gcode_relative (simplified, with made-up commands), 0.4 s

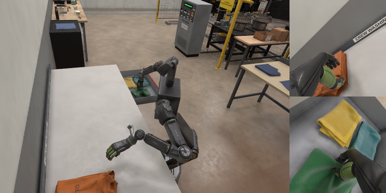R 321 -643 710, -21 41 -89, 42 -79 -46, 9, tips 16 39 123, 21 63 125, 4 63 125, -13 58 122, -28 59 109. L 324 517 961, 35 23 -91, -75 -51 -42, 43, tips 15 -18 124, 21 -76 125, 4 -76 125, -12 -76 121, -28 -79 109. Base. Camera 90 1290 2001, 7 -81 -58, -99 -14 8

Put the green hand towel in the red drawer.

T1 G91 G1 X1.8 Y-3.4 Z-0.1 A-3.2 B-1.6 C0.1 S0.5
T1 M100 (thumb) -0.3 -7.0 3.4
T1 M100 (index) -0.3 3.0 2.0
T1 M100 (middle) -0.1 1.1 0.1
T2 G91 G1 X0.0 Y0.0 Z0.0 A0.0 B0.0 C0.0 S43.6
